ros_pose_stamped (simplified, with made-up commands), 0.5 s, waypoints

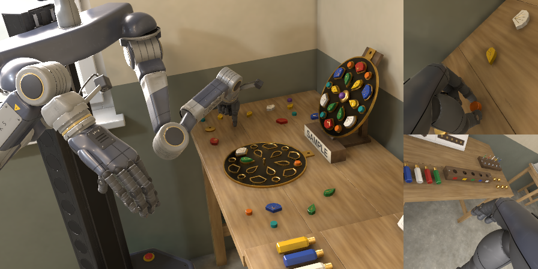R 478 -350 313, 0 0 -100, 100 0 0, 96, tips 15 -12 123, 21 106 124, 4 106 125, -13 107 122, -28 104 102. L 236 460 27, 0 0 -100, 59 -81 0, 4, tips 15 -32 124, 16 -60 126, 6 -44 71, -10 -40 62, -21 -39 57. Base. Camera 969 -790 752, -51 72 -47, 84 52 -12
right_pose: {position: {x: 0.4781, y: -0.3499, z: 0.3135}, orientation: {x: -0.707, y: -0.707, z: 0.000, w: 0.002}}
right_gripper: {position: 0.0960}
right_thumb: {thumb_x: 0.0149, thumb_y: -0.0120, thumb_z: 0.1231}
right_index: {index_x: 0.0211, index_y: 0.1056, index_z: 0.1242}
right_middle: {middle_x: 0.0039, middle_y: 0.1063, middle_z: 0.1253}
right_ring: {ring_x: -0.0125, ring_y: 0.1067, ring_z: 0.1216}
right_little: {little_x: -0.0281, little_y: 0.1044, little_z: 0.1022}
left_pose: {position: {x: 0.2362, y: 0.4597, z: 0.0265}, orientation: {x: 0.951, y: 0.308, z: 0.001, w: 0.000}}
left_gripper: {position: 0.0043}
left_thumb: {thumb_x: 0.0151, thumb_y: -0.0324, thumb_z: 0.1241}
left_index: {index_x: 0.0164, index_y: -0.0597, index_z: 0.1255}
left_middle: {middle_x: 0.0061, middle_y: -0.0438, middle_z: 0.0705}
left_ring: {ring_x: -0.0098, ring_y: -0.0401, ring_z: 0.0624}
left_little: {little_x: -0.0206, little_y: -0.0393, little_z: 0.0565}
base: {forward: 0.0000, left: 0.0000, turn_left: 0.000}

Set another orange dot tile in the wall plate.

right_pose: {position: {x: 0.4779, y: -0.3502, z: 0.3135}, orientation: {x: -0.707, y: -0.707, z: -0.001, w: 0.001}}
left_pose: {position: {x: 0.3202, y: 0.4270, z: 0.0551}, orientation: {x: 0.951, y: 0.308, z: 0.002, w: -0.001}}
left_gripper: {position: 0.0000}
left_thumb: {thumb_x: 0.0168, thumb_y: -0.0487, thumb_z: 0.1188}
left_index: {index_x: 0.0188, index_y: -0.0428, index_z: 0.1194}
left_middle: {middle_x: 0.0062, middle_y: -0.0438, middle_z: 0.0651}
left_ring: {ring_x: -0.0098, ring_y: -0.0406, ring_z: 0.0584}
left_little: {little_x: -0.0208, little_y: -0.0399, little_z: 0.0526}
base: {forward: 0.0001, left: -0.0001, turn_left: 0.000}
